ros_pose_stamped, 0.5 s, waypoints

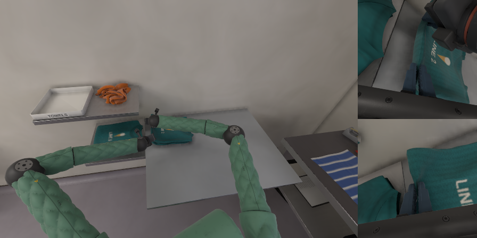R 982 182 79, 70 17 -69, 4 -98 -20, 6. L 836 182 73, 78 -24 -57, 4 -90 44, 7. Base. Camera 32 79 966, 74 -8 -67, -10 -99 2
right_pose: {position: {x: 0.9821, y: 0.1815, z: 0.0787}, orientation: {x: -0.920, y: 0.020, z: -0.377, w: 0.102}}
right_gripper: {position: 0.0061}
left_pose: {position: {x: 0.8356, y: 0.1822, z: 0.0734}, orientation: {x: 0.879, y: 0.116, z: 0.420, w: 0.194}}
left_gripper: {position: 0.0068}
base: {forward: 0.0000, left: 0.0000, turn_left: 0.000}

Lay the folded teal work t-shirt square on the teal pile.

right_pose: {position: {x: 0.9717, y: 0.2875, z: 0.0736}, orientation: {x: -0.913, y: -0.023, z: -0.390, w: 0.114}}
right_gripper: {position: 0.0043}
left_pose: {position: {x: 0.8253, y: 0.2755, z: 0.0672}, orientation: {x: 0.873, y: 0.156, z: 0.426, w: 0.179}}
left_gripper: {position: 0.0053}
base: {forward: 0.0000, left: 0.0001, turn_left: 0.000}
